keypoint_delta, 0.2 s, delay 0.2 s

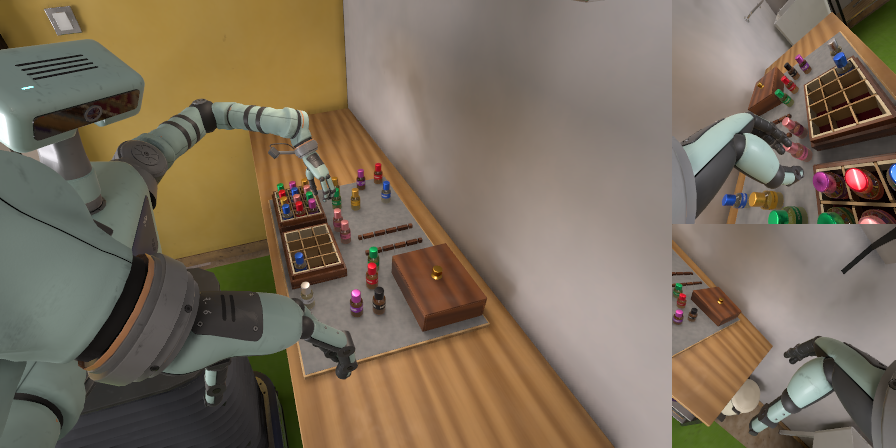R -64 265 138, 0 100 0, 96 0 27, 81, tips 13 -10 103, 18 89 104, 3 90 105. L -81 564 809, 0 100 0, -71 0 71, 29, tips 12 -19 104, 18 -60 106, 3 -60 106. Base. Camera 685, -4 64 77, 100 7 0

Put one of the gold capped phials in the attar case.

L523504598490499494512500508t500500500i500500500m500500500 B500500500
